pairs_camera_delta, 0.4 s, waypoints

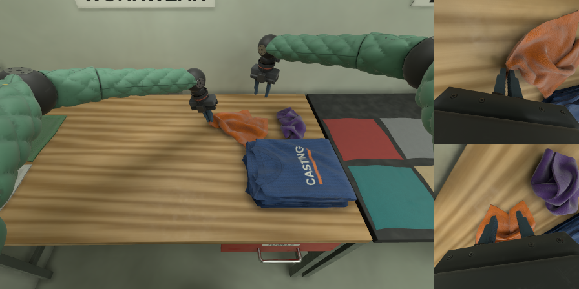R 203 -237 974, 0 68 74, 86 37 -34, 40. L -34 -118 974, 26 63 73, 93 2 -35, 6. Base. Head 0 48. Camera 1503, 0 -66 -75

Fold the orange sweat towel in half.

R: position x=-23 y=+6 z=+26 rotation rx=-1.7 ry=+11.7 rz=+11.0 grip=-3 | L: position x=+0 y=+0 z=+1 grip=+1 | base forward=+0 left=+0 turn_left=+0.0
